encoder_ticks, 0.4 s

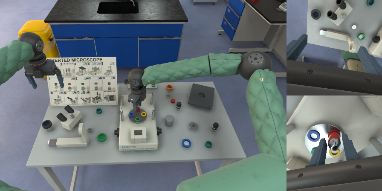R joints 114 7 -114 93 -66 70 20, 723 183 117, 0 0 -100, 84 -54 0, 34. L joints -16 118 23 100 117 -90 19, 669 586 338, 0 0 -100, 0 -100 0, 110. Torso joints 577. Camera -24 206 950, 71 -5 -71, -6 -100 2
3344,2127,751,3106,1295,2839,2270,34,1871,3393,2308,3182,3382,1026,2267,110,577

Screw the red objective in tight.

3295,2146,810,3108,1236,2890,1703,34,1871,3393,2307,3182,3382,1026,2267,110,578
